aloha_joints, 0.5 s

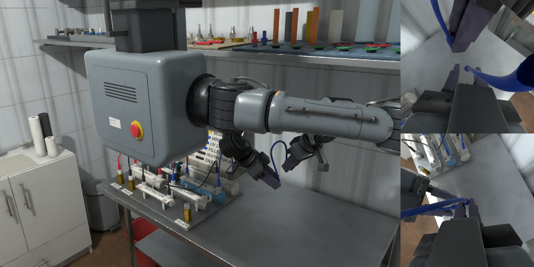R joints 84 76 -96 126 -50 7 64, 399 -220 1119, 15 55 -82, 97 -25 0, 12. L joints 56 2 -88 108 -56 -69 106, 352 -196 1075, 54 -47 -70, -76 -62 -18, 36. Torso joints 576. Base. Camera -518 -661 1615, 69 64 -35, 67 -74 -3
[0.975, 0.031, -1.534, 1.892, -0.979, -1.212, 1.846, 0.39, 1.468, 1.334, -1.682, 2.207, -0.868, 0.129, 1.111, 0.13, 0.576, 0.000, 0.000, 0.000]

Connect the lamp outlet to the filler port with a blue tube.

[0.996, 0.031, -1.562, 1.879, -0.930, -1.197, 1.829, 0.04, 1.468, 1.334, -1.682, 2.206, -0.868, 0.130, 1.111, 0.00, 0.576, 0.000, 0.000, 0.000]
